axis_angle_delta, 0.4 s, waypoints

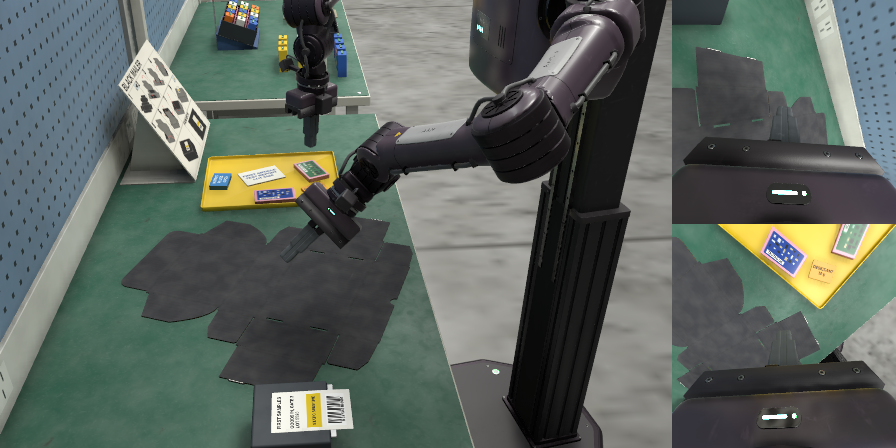R 421 -240 201, 5 -4 -100, -83 -55 -2, 0. L 535 133 166, 75 6 -66, 57 -55 60, 0. Base. Camera 674 1089 806, -19 -83 -52, -97 23 -1

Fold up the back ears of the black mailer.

right position: 1.1 1.8 0.1; rotation: 0.07 0.15 0.99 25.0
left position: 0.3 4.7 1.1; rotation: 0.67 0.44 -0.61 27.6
